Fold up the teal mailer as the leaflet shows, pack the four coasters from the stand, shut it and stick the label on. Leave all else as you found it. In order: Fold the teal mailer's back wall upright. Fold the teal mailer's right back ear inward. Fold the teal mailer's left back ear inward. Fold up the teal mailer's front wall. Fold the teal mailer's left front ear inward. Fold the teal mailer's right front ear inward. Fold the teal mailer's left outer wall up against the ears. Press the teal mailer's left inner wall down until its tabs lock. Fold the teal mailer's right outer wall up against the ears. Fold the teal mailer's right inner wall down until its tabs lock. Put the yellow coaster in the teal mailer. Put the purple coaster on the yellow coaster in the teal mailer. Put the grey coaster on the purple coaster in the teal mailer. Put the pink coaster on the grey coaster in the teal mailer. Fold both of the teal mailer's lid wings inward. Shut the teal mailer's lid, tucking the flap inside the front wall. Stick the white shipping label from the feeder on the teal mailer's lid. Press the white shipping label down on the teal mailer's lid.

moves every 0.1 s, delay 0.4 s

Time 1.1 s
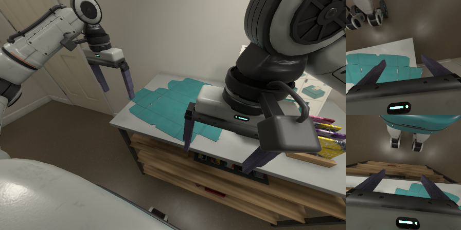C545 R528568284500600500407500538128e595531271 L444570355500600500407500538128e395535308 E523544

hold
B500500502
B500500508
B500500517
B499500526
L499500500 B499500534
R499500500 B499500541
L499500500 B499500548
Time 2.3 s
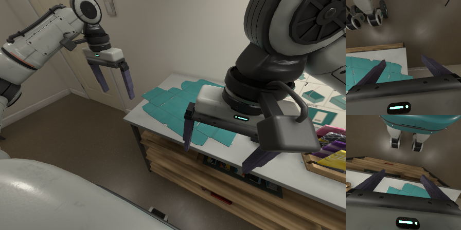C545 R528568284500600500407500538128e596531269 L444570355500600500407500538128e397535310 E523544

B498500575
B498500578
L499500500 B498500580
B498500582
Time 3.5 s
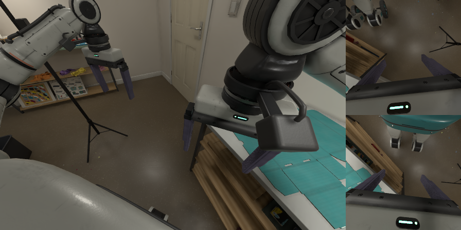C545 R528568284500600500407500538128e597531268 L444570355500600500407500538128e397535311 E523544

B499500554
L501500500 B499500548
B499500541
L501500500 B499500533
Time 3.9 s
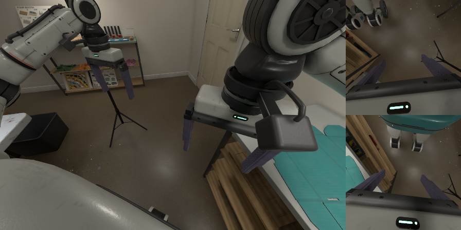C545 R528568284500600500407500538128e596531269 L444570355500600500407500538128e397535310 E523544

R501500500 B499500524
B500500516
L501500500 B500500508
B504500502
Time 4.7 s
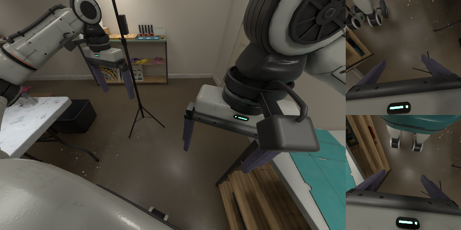C545 R528568284500600500407500538128e595531271 L444570355500600500407500538128e395535308 E523544

B554500500
B560500500
B563500500
B565500499
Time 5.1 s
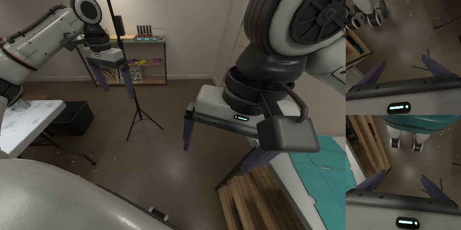C545 R528568284500600500407500538128e594531269 L444570355500600500407500538128e394535306 E523544

B564500499
B561500500
R500500499 B556500500
B549500500
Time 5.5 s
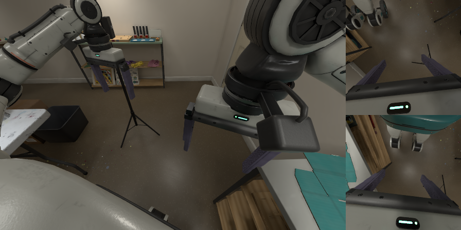C545 R528568284500600500407500538128e594531268 L444570355500600500407500538128e394535305 E523544

B540500499
B530500499
B519500500
hold
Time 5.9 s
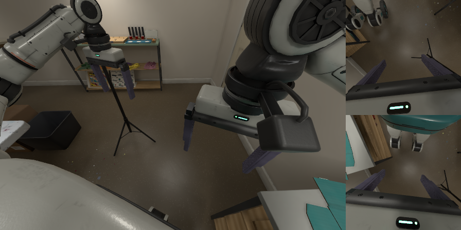C545 R528568284500600500407500538128e594531268 L444570355500600500407500538128e394535306 E523544

B501500496
B499500489
B499500482
B500500475
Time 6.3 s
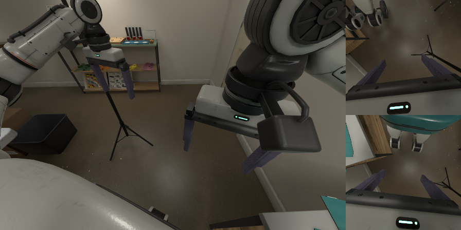C545 R528568284500600500407500538128e595531270 L444570355500600500407500538128e395535308 E523545

B500500467
R501500500 L501500500 B500500460
B499500454
L501500500 B499500448
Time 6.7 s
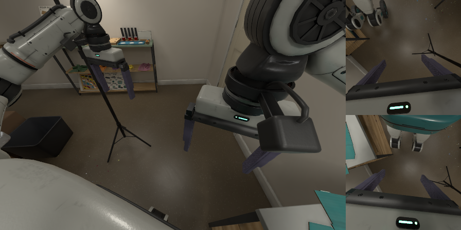C545 R528568284500600500407500538128e595531272 L444570355500600500407500538128e394535307 E523544

B499500442
B499500437
B498500432
B498500428
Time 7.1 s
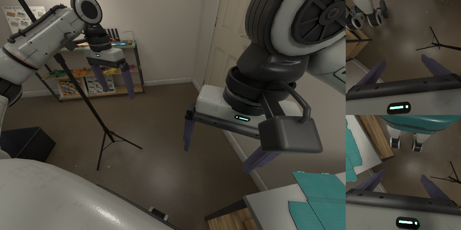C545 R528568284500600500407500538128e594531273 L444570355500600500407500538128e393535307 E523544

B498500424
L501500501 B498500421
B498500419
B498500418
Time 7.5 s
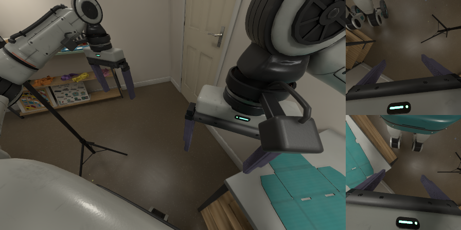C545 R528568284500600500407500538128e594531274 L445570355500600500407500538128e393535306 E523544

B498501418
B498501417
B498500417
B498500419
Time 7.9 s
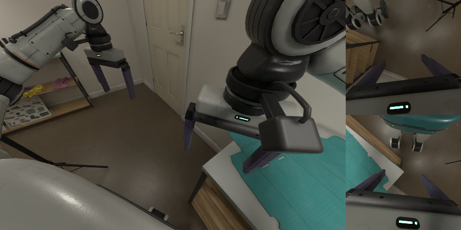C545 R528568284500600500407500538128e594531274 L445570356500600500407500538128e393535306 E523544

B499500421
R500500500 B499500423
B498500427
B498500431
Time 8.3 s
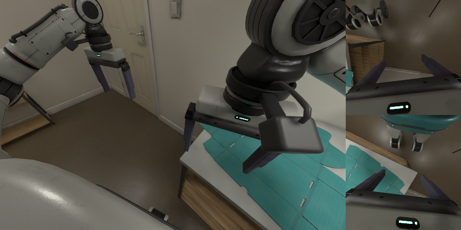C545 R528568284500600500407500538128e594531274 L445570356500600500407500538128e393535306 E523544

B498500435
L499500500 B499500440
B499500445
B499500451
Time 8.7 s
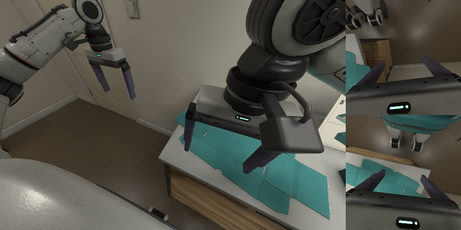C545 R528568284500600500407500538128e594531274 L445570356500600500407500538128e393535306 E523544

B499500458
B499500465
R499500500 L499500500 B499500472
B499500479
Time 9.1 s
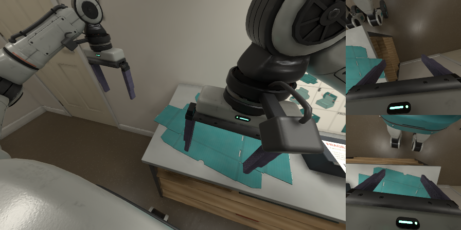C545 R528568284500600500407500538128e594531273 L445570355500600500407500538128e394535307 E523544

B500500486
L499500499 B500500493
hold
hold
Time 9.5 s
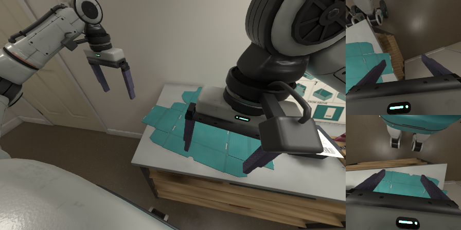C545 R528568284500600500407500538128e595531272 L444570355500600500407500538128e395535308 E523544

hold
hold
E494500
E473501
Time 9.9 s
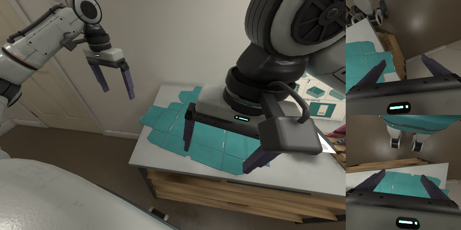C545 R528568284500600500407500538128e595531271 L444570355500600500407500538128e395535308 E523544

E442503
E412504
E397505
E402505
E427503
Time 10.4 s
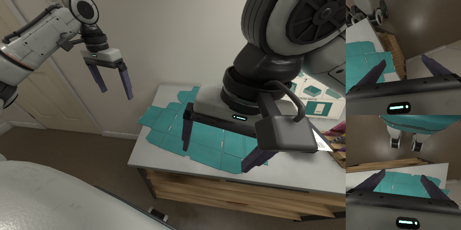C545 R527568285500600500406500535128e594531274 L440570353500600500406500535128e392535305 E521545

hold
hold
hold
hold
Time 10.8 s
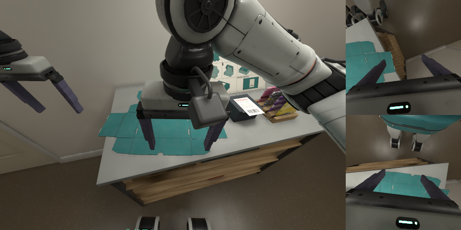C546 R504568290500600500400500496128e570531306 L398570320500600500400500496128e373534257 E498546

hold
hold
hold
hold
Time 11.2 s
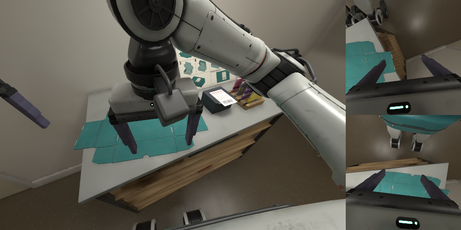C546 R496567290500600500402500482128e559531315 L386570304500600500402500482128e370534238 E490546

L500499502501501500500
L501498506503502500500
L503497510505504500500
L504496514507506500500
L505493518510508500500
L506490522512509501500
L507487525514511501500
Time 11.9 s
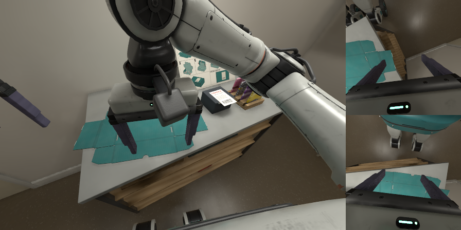C546 R496567290500600500402500482128e559531315 L387569306500600503401501484128e370534238 E490546

L509484529516513502500e499497496
L510479532518514503500e499495496
L513474534520516504500e499495496
L515468536522517505500
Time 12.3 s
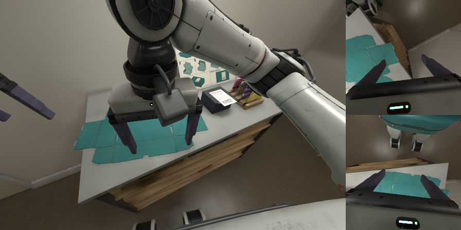C546 R496567290500600500402500482128e559531315 L389566314500598518400501497128e370534238 E490546

L517462536524518506500
L520456535526520508500
L521452533528520511500e499496495
L523451530528520513500e498496493
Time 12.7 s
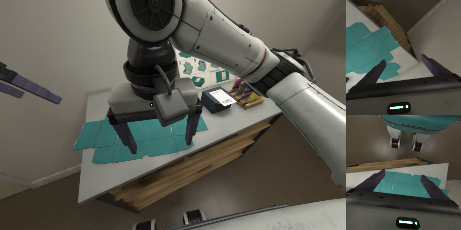C546 R496568290500600500402500482128e559531315 L394556328503590544402494519128e370533237 E490546

L525455527528519516500e499501497
L527465525527518518500e499503497
L529478523525518519500e499504497
L529490520523517520500e498506495
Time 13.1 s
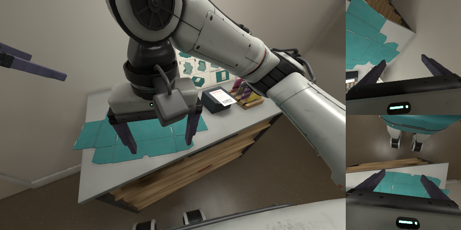C546 R496567290500600500402500482128e559531315 L403536344509567574414468540128e370532237 E490546

L526501515522515519500e498507493
L520504509521513516500e497506488
L509499502521509511500e495505481
L496491494520506505500e495503473
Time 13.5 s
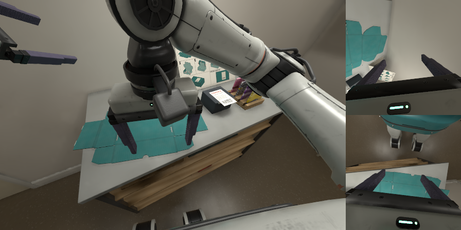C546 R496567290500600500402500482128e559531315 L415523354517539591441431541128e370532236 E490546

L486483484519505499500e495501466
L479479476518505495500e496501459
L480481467516506494500e498501456
L486486460514509494500
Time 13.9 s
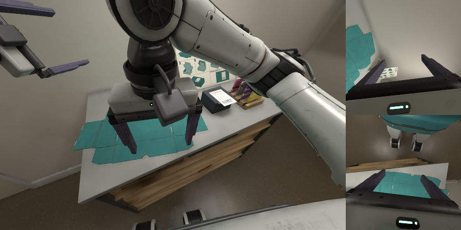C546 R495568290500600500402500482128e559531315 L421523357526514595464410523128e369535231 E490546

L494494454511512495500
Re500500501 L500502449507515497500e506503456
Re500500501 L509510446505517501500e508506461
L519517448506519509500e508505471
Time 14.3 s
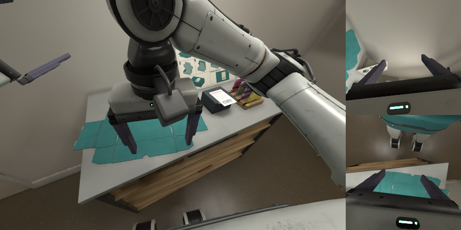C546 R496568290500600500402500482128e559531315 L413515345534487593459409502128e367535214 E490546

L531522455511522522500e504502488
L540529468518523536500e498500511
L542533482527523545500
L539537491533524549500
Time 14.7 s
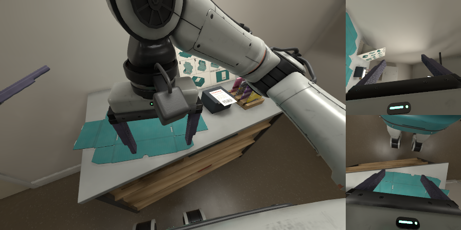C546 R496567290500600500402500482128e559531315 L415517323553477582459409502128e370536195 E490546

L531541495534525548500
L520544497533526545500
L510545500532527542500
L501545503529528539500
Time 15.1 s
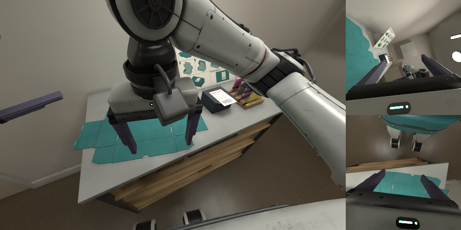C546 R496567290500600500402500482128e559531315 L431530310584497554512404477128e369536197 E490546

L493543506526528537500e504490540
L486539508522528535500e506488539
L481533510519528532500e508490538
L478528512516527530500e509494535
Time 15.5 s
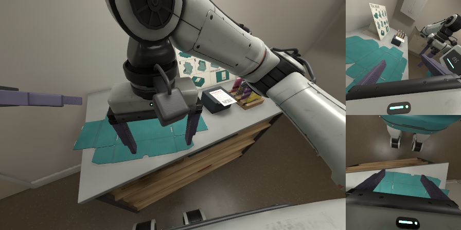C546 R496567290500600500402500482128e559531315 L439549310589538526543450425128e367534216 E490546

L476522513514525528500
L475516514511524526500
L475511514508522523500
L476508513506520521500e511496524
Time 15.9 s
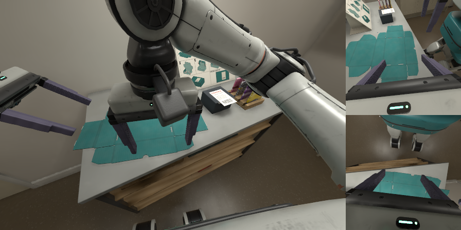C546 R496567290500600500402500482128e559531315 L432565313568573510518496402128e369530233 E490546

L477504512505518520500e511497522
L480501512503516518500e511497520
L483498511502514515500e511496519
L485498509501512513500
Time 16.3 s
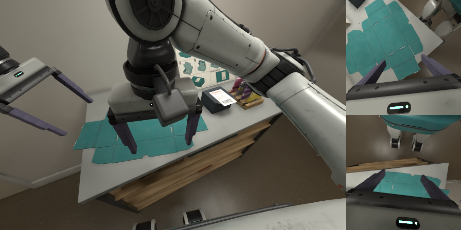C546 R496567290500600500402500482128e559531315 L421571319539592503481511402128e374527246 E490546

L487497507501510512500
L490496506500508510500
L492496505500506507500e506499509
L494497503500505505500e504501506
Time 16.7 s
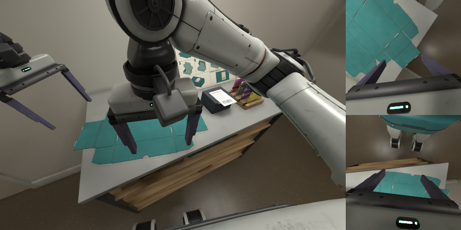C546 R496568290500600500402500482128e559531315 L412572324515599500456507411128e378526255 E490546

L496499502500503503500e503501505
L498499501500501502500
hold
hold
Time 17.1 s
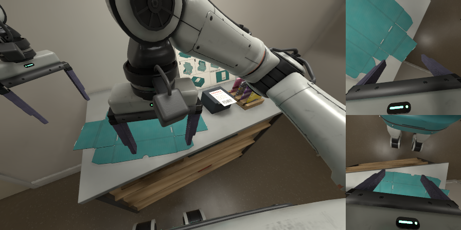C546 R496568290500600500402500482128e559531315 L408570326502600499445501416128e381524259 E490546

hold
R498501501500499501500
R494502502500498503500
R489502503500497505500
R485502504500497507500e503502500
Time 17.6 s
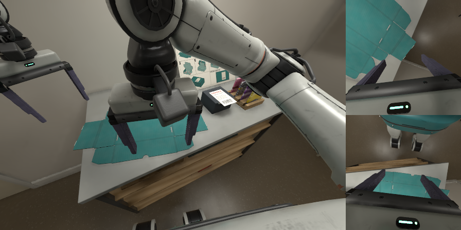C546 R496567290500600500402500482128e559531315 L407570327500600499444499417128e382524260 E490546

R481503506500495510500e506503500
R477503509501494512500e507505500
R473502511502492514500e507509501
R470501514504491516500e508509501
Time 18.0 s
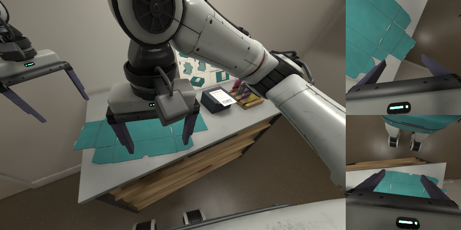C546 R493568291496600500402496479128e559532315 L407570327500600499444499417128e382524260 E490546

R467498517506490518500e510510499
R465497521508489519500e512514500
R464492525511488520500e512512499 Le500498499
R464488528515488521500e514514499
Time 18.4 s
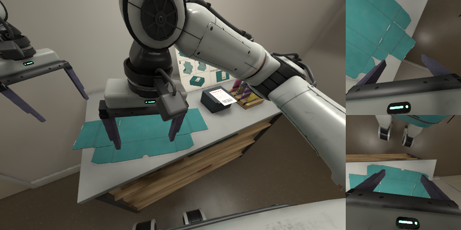C546 R483569294479598500407480470128e562534315 L407569327500600499444499417128e382524260 E490546

R465483530519487522500e515513498
R468481533522486521500e514517497
R471475535526486521500e517516497
R476472535531487521500e519516496
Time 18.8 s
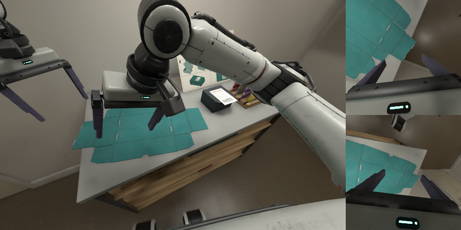C546 R468567303453588505422461452128e566538315 L407569327500600499444499417128e382524260 E490546

R482468534535487520500e518519494
R488464530539488518500e517519493
R493464526543490517500e518517493
R499463519546491515500e519517492 L500501500
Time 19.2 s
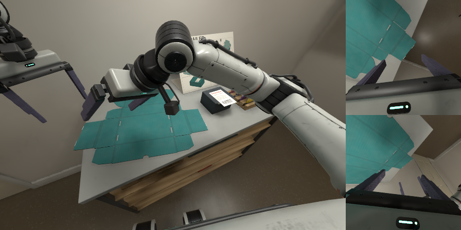C546 R453559317426565516448460424128e572545314 L407570327500600499444499417128e382524260 E490546

R505464511549492513500e519517491
R509467503551493512500e517517490
R510474494547494512500
R505483487535493513500
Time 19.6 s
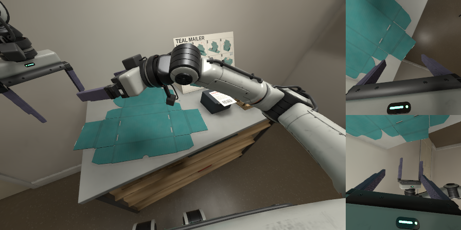C546 R447544330408528528471500404128e579552312 L407570327500600499444499417128e382524260 E490546

R495496480517488513500
R488510473503482510500e492505501
R487521466498477506500e489503502
R490524456505475502500e489501503
